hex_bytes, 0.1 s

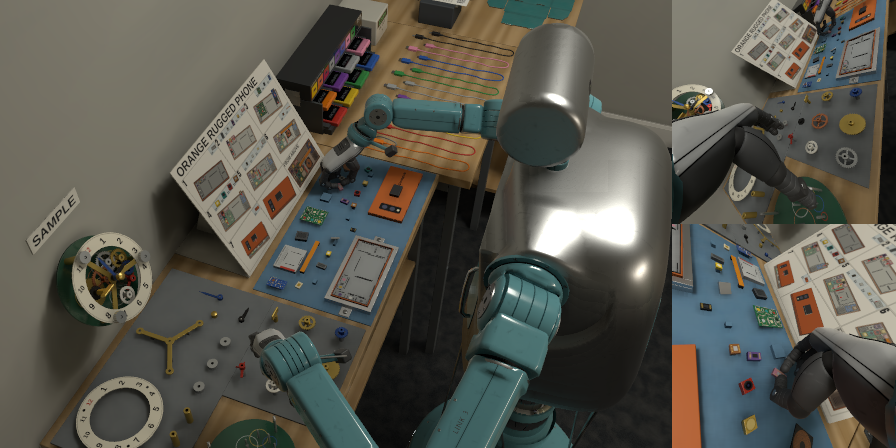R -7 1247 1279, 0 100 1, -95 0 -32, 0, tips 17 34 106, 19 55 108, 6 44 67. L -111 1103 669, 0 100 0, 50 0 -87, 96, tips 15 12 123, 21 -106 124, 4 -106 125. Base. Camera 1253, -1 73 68, 100 1 0

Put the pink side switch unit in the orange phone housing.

88E81F7AA80480187FFFF800800800800800800800800800800800800800800800000800800800800800800800800800800800800
